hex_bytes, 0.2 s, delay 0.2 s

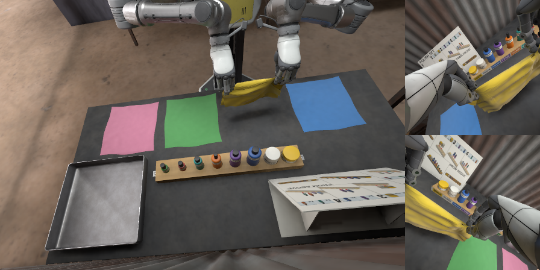R 26 556 512, 0 100 -1, 7 -1 -100, 3, tips 18 44 134, 25 59 136, 6 67 134, -11 57 131. L 210 558 526, 0 100 -1, -7 1 100, 0, tips 17 -40 135, 26 -54 136, 6 -53 136, -11 -51 131. Base. Camera 759, -11 86 49, 99 12 0

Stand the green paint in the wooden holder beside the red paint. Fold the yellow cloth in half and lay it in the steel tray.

800800800800800800FFF800800800800800800800800800800800800800800800800800800FFF8008008008008008008008008008008008008AF5F37FC
